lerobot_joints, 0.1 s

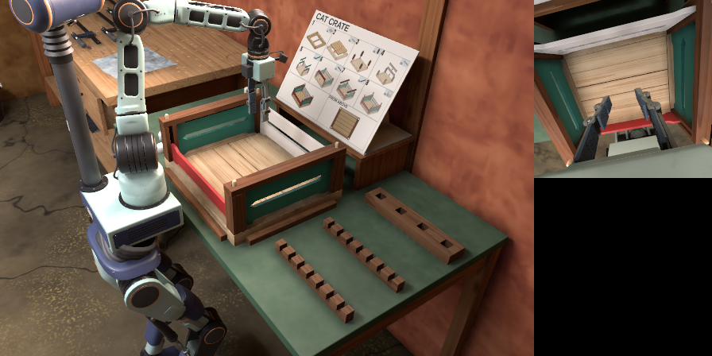R joints 111 -25 94 101 25 78 -24, 443 12 274, -1 -1 -100, 4 -100 1, 54. Torso joints 365. Base. Camera -309 -1140 1001, 46 67 -58, 83 -56 0
{"j1.pos": 111.1, "j2.pos": -24.6, "j3.pos": 94.4, "j4.pos": 101.3, "j5.pos": 24.5, "j6.pos": 78.3, "j7.pos": -24.1, "grip.pos": 39, "t1.pos": 365.1, "forward.pos": 0.0, "left.pos": 0.0, "turn_left.pos": 0.0}

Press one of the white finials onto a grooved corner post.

{"j1.pos": 107.3, "j2.pos": -27.0, "j3.pos": 96.2, "j4.pos": 99.0, "j5.pos": 26.9, "j6.pos": 80.5, "j7.pos": -19.2, "grip.pos": 39, "t1.pos": 365.1, "forward.pos": 0.0, "left.pos": 0.0, "turn_left.pos": 0.0}
